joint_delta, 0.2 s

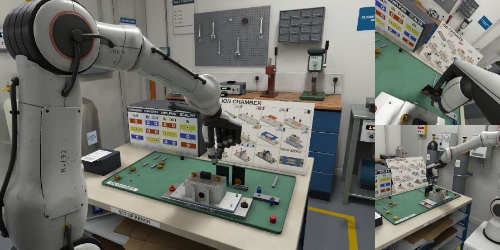R joints 12 2 111 -1 30 -17, 646 -87 138, 6 -1 -100, 99 -12 6, 8, tips 22 44 176, 23 85 177, 9 62 105, -14 57 93, -30 55 84. Torso joints 439. Base. Camera -169 -343 491, 88 40 -27, 40 -91 -3

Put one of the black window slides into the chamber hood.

R498512489495495509492t500513497i501489497m500500497r500500497l501500498
